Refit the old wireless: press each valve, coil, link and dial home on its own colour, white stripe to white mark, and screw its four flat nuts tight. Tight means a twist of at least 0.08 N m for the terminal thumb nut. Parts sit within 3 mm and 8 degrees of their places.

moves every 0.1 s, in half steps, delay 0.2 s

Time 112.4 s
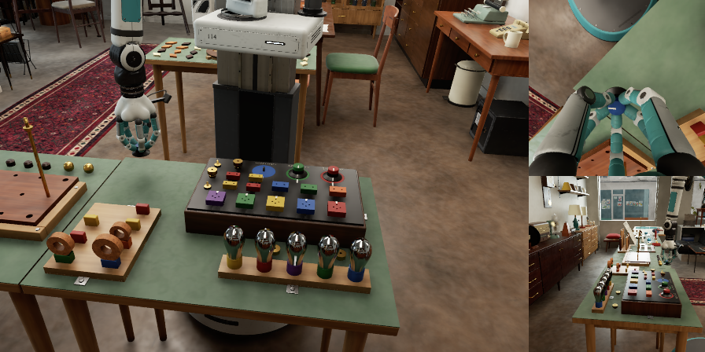C532 R424634508500600500484500401021t500482645i517495645m511515645r489515645l482494645e445471525

R553482486500454500500
R553482486500452500500
R555486485499452498500
R555492487499452498500
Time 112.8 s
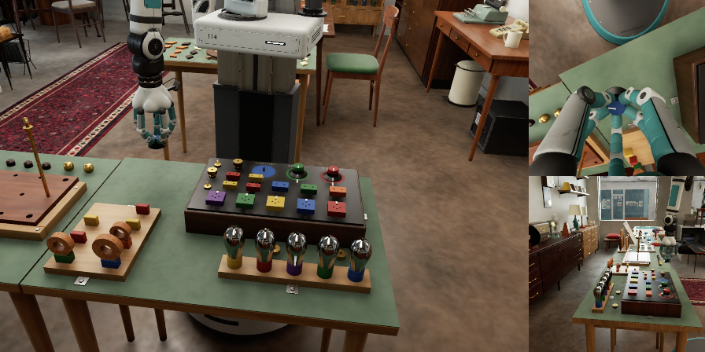C532 R437628504499600500520500402020t500482645i517495645m511515645r489515645l482494645e454466523

R555494485500452500500
R555494485500452500500
R555494485500452500500
R553494488500452500500
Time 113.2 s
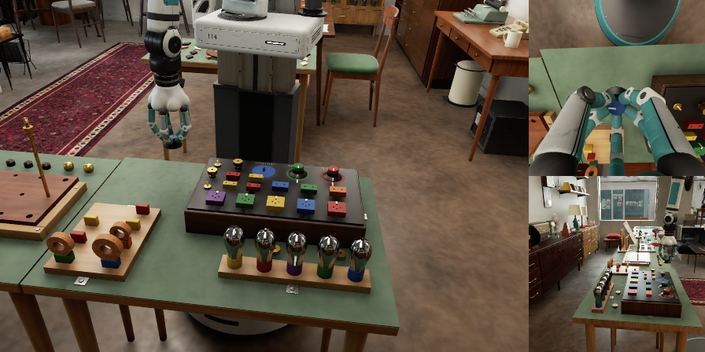C532 R449626500499600500554500416020t500482645i517495645m511515645r489515645l482494645e462464520

R555494487500452500500
R555496485499452498500
R555496485499452498500
R553496486500452500500
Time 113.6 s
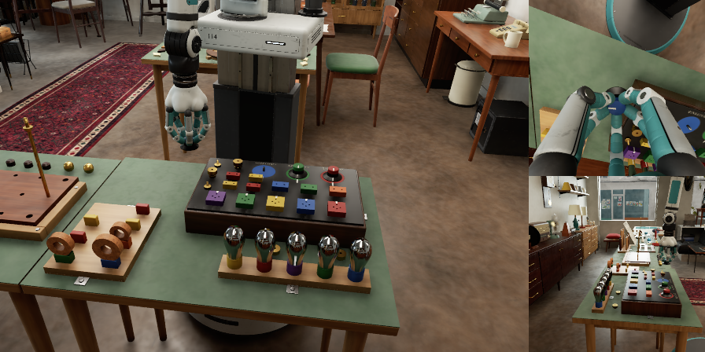C532 R461625496499600500580501441020t500482645i517495645m511515645r489515645l482494645e471463517

R553496486500452500500
R555496485500452500500
R555496487499452498500
R555496487499452498500
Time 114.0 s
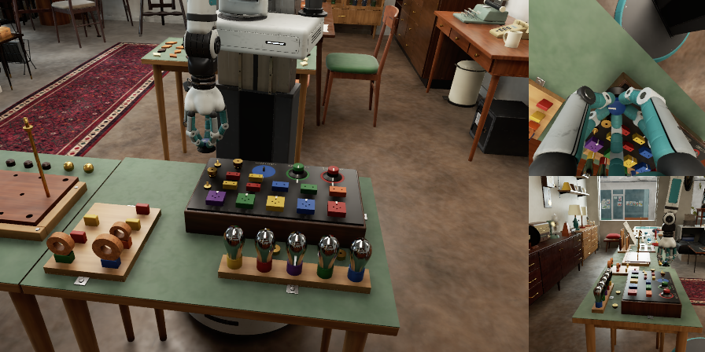C532 R473625493499600500596501473020t500482645i517495645m511515645r489515645l482494645e479463515

R553494486500452500500
R556494484500452500500
R572496480499448498500
R586498478499448498500
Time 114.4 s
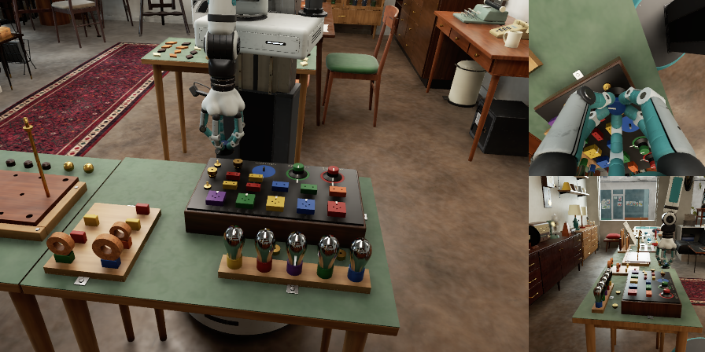C532 R485624489499600500600501510020t500482645i517495645m511515645r489515645l482494645e488463514

R584500477500460500500
R570504480500476500500
R549508487499488498500
R532512493
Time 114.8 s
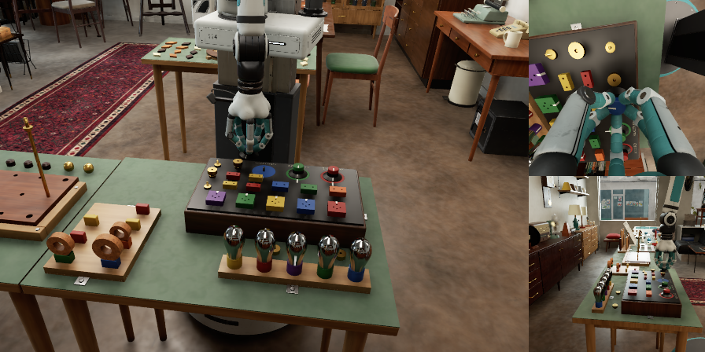C532 R502624484499600500591501542020t500482645i517495645m511515645r489515645l482494645e500464513

R516508497
hold
hold
Rt500518489i475507484m486478483r517480483l524510483
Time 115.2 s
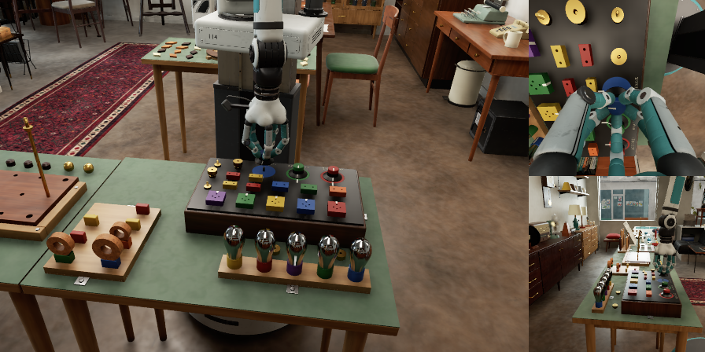C532 R509627482500600500589501545020t500482645i517495645m511515645r489515645l482494645e503466511

hold
hold
hold
R497498503
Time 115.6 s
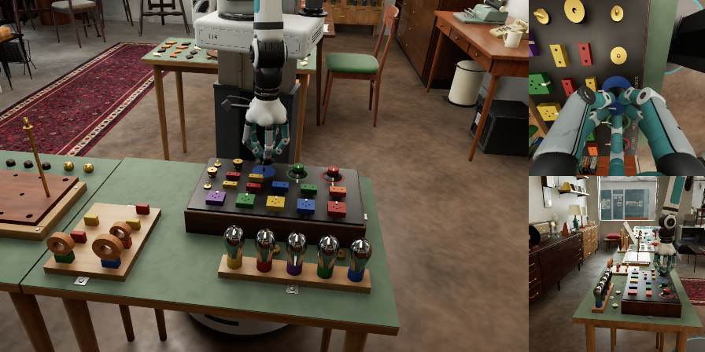C532 R509626482500600499589500545021t500482645i517494645m511514645r489515645l482495645e503466511

hold
Rm485479483r515479483l524508484
hold
hold
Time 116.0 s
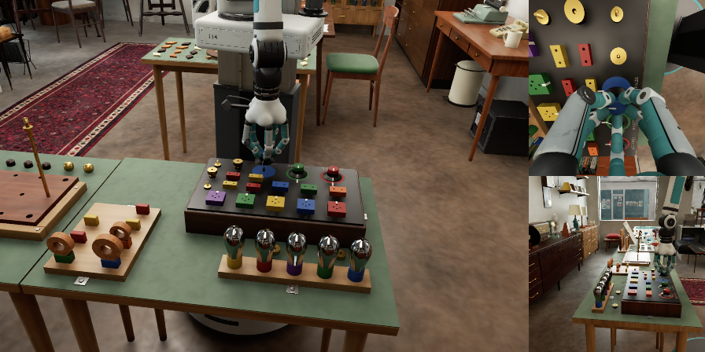C532 R509626482500600499589500545021t500482645i517494645m511514645r489515645l483495645e502466511

R496510502500486500500
R496524502503476501500
R496528502501482502500
R498522501
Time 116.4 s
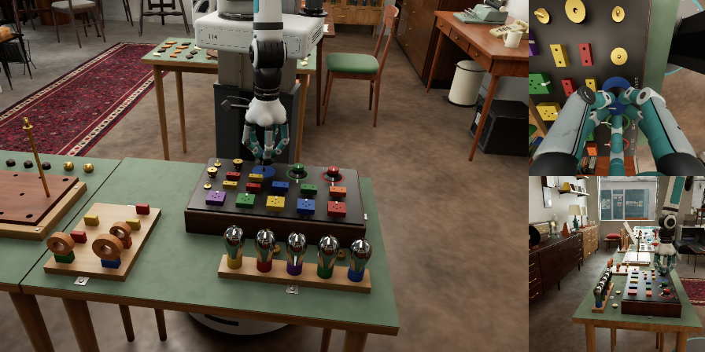C532 R508628482500600500586500551020t500482645i517494645m511514645r489515645l483495645e503468509

R499512503
hold
hold
hold
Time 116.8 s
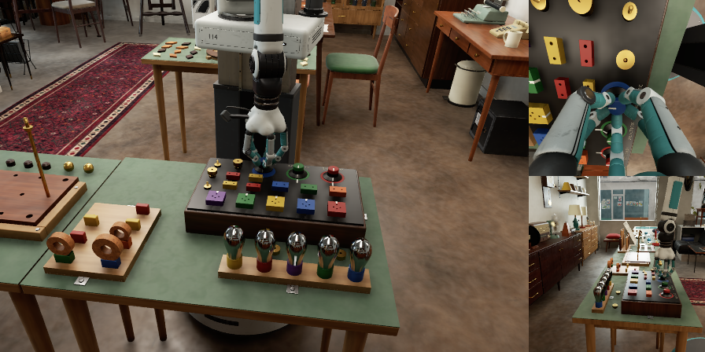C532 R508632482499600500583501555020t500482645i517494645m511514645r489515645l483494645e503471506

R499502503
R499506503
R499512503
R499516503
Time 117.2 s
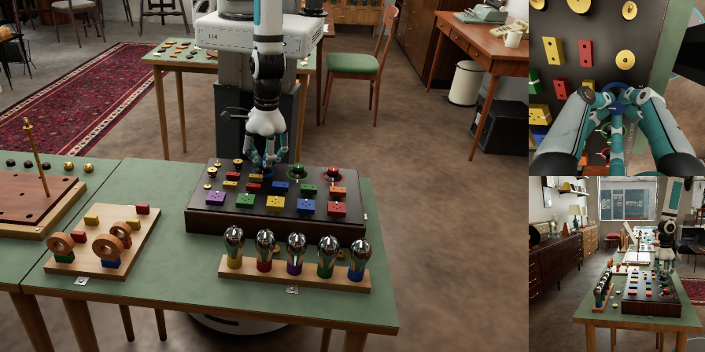C532 R508633482499600500584501555020t500482645i517494645m511514645r489515645l483494645e504471505

R498516501
R498524501
R499528503i475509482m484479483r516479483l525508483
R497528503
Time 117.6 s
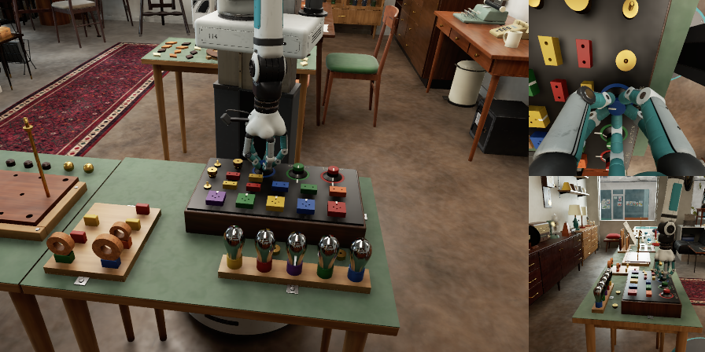C532 R508635482499600500584501555020t500482645i517494645m511515645r489515645l483495645e504473504

R497530503502500499500
hold
hold
hold
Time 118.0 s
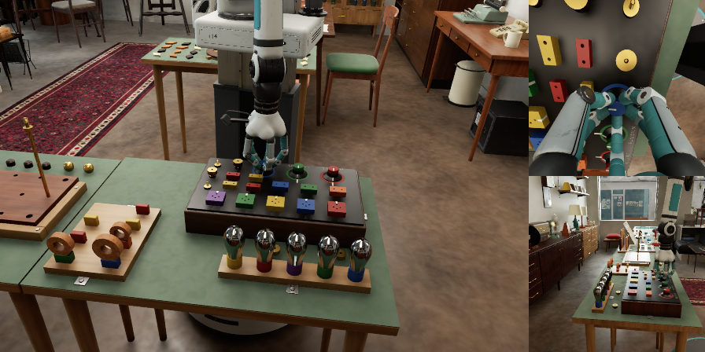C532 R508635482499600499583501555020t500482645i517494644m511515645r489515645l483495644e504473504

R497520503
R497510503
R497504503
R497500503
R497496503
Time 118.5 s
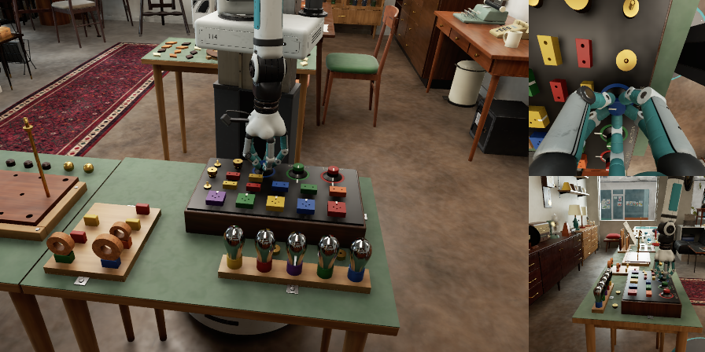C532 R508635482499600500583501555020t500482645i517494645m511515645r489515645l483495644e504473504

R497494503
hold
hold
R499494503500502500500t500509495i486504492m491488492r509488492l513504492
Rt500499500i499500500m500499500r500499500l501500500
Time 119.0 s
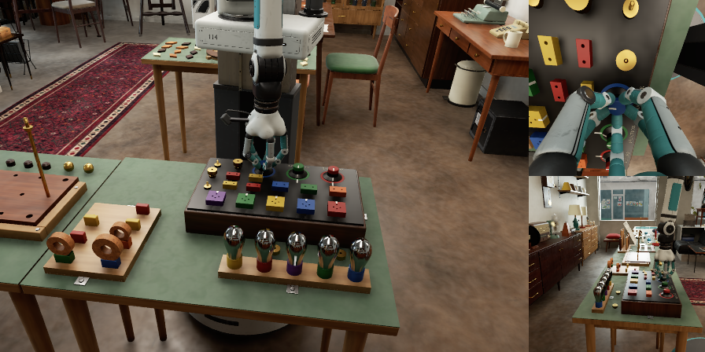C532 R508634482499600500583500555021t500482645i517495645m511515645r489515645l483495645e504472504

Ri501500500m500501500r500501500l499500500
R497492503500498500500m500501500r500501500
R497478503t500500499i500500499m500500499r500500499l500500499
R498456501t500499499i501500499m501501499r500500499l500500499
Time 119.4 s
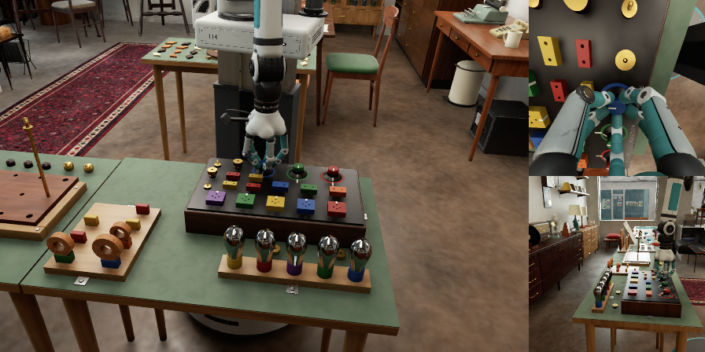C532 R508634482499600500584500555025t500480645i519494646m512516646r488517646l480494646e504472505

R499430503t500495500i505498500m503504500r497503499l496499499
R499412498t500493501i507498501m504506501r496506501l493498501
R503414481t500493501i507498501m504506501r496506501l493497501
R504426463t500495501i505498501m503504501r497504501
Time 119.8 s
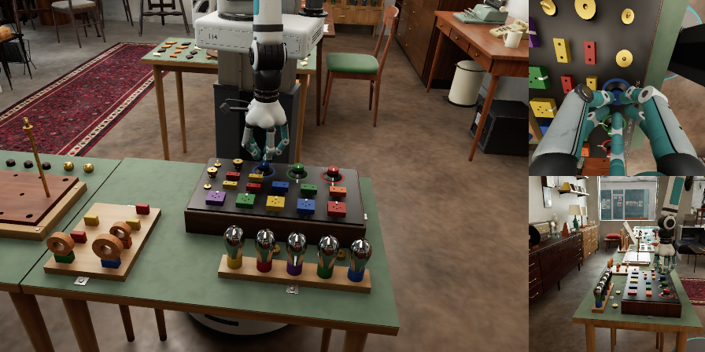C532 R508623482499600500583501555028t500478645i521493645m513518645r487518645l479494645e501462516

R505446456t500497501i503499501l497499501
R504464459
R501482478l499500501
R499494494
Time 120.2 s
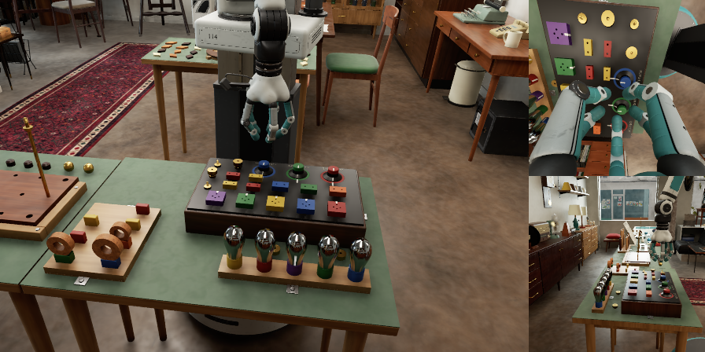C532 R509608474499600500583500555040t500472646i527491646m516523646r484523646l473491646e499457523

hold
hold
Rt500508501i495502501m497496501r496506500l505501501
Rt500507502r494508502
Rt500508501r493510503
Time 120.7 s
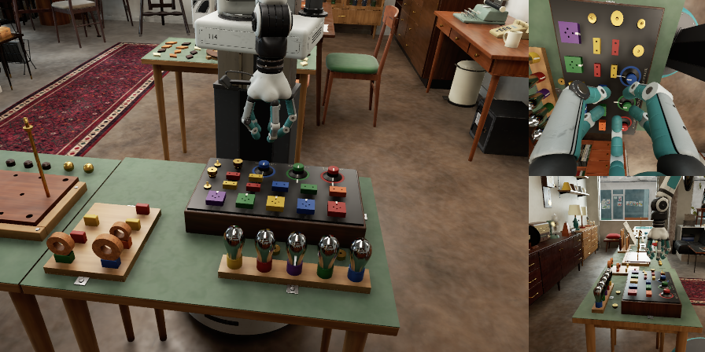C532 R509607472499600500583500555041t500471646i527491646m517523646r483523646l472491647e499457523

Rt500508499i495501500m497496500r493510502l505502500
Ri494502500m497495500r493510502l506502500
Ri494502499m496495499r492510501l506502499
Ri495502499m497495499r492510501l506502499
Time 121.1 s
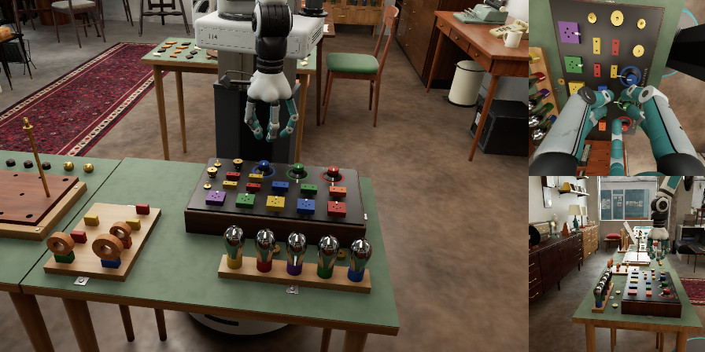C532 R509607472499600500583500555039t500481647i521493647m513518647r476534649l478493648e499457523

Rr492510501
Rr493511500
Ri499500500r493511500
Rr493511499
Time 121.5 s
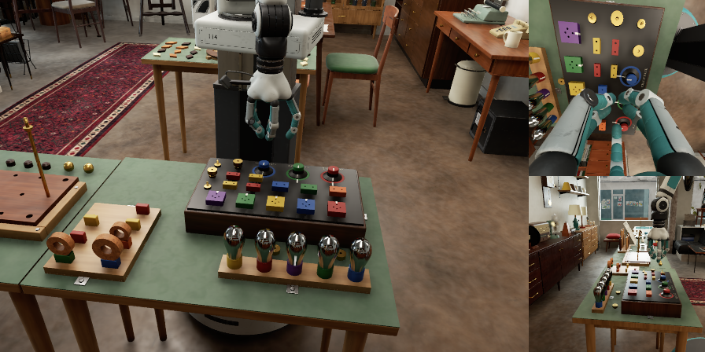C532 R509607472499600500583500555043t500484646i516495647m510513647r467545650l484495647e499457523

Rr492510498
R498498501r486518495
R496498486499500503500r486518494
R495500467498500505500r487518493
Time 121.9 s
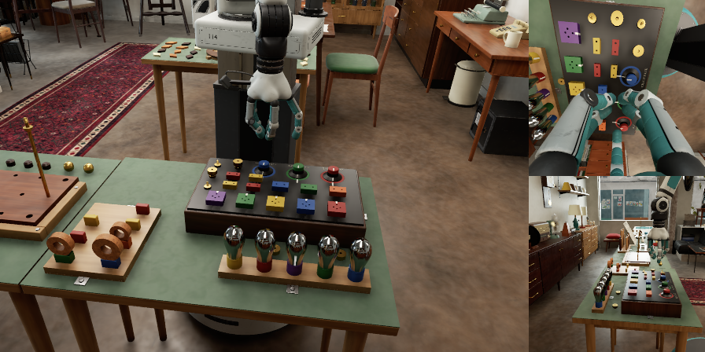C532 R509607472499600500583500555053t500484646i515495647m510513646r458557649l485495647e499457523

R495502450498500516500r487518491
R496502436497500528500r488517489
R496502436494500537500r490515490
R496500441492500543500r492512491
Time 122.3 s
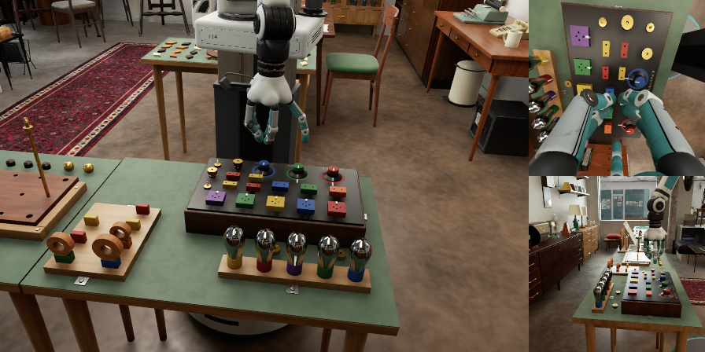C532 R508608463491600500583508555071t500484646i515495647m510513646r442579641l485495647e502461518

R496500445491500545500r494508494
R496502445491500545500r496505496
R497504444491500543500
R497506444491500543500
